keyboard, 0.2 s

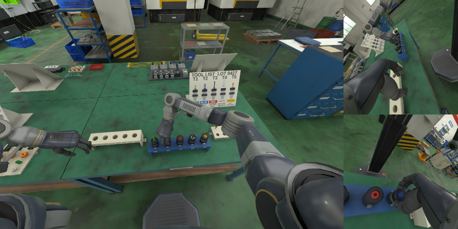R -22 600 318, 0 100 0, -38 0 -93, 32, tips 14 23 124, 25 69 125, 6 72 125, -10 40 60, -21 40 54. L -399 487 195, 0 100 0, -94 0 -34, 40, tips 15 -19 124, 24 -74 125, 7 -74 125, -10 -40 66, -21 -39 60. Base. Camera 743, 0 77 64, 100 0 0

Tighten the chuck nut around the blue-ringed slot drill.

R> d1 e23 x15 thumb 1 4 -3 index -1 -2 -1 middle 1 -2 -2 ring 0 1 -2 little 0 1 -1
